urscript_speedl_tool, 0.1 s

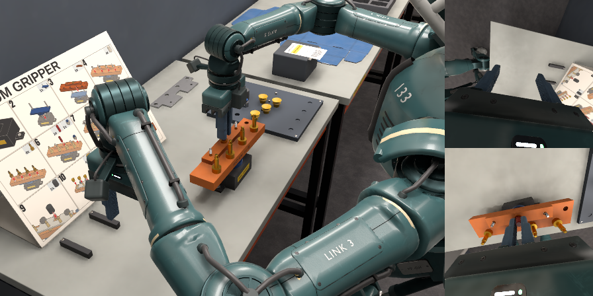R 4 593 854, 0 100 0, 46 0 89, 11. L -136 527 518, -2 100 -1, -88 -1 48, 76. Base. Camera 699, 0 60 80, 100 0 0

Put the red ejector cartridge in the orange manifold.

speedl(in_tool([0.000, 0.000, 0.021, 0.00, 0.00, 0.00]), a=5) # right
rq_move(240) # right
speedl(in_tool([0.000, 0.000, 0.000, 0.00, 0.00, 0.00]), a=5) # left
rq_move(79) # left
set_base([0.000, 0.000, 0.00])
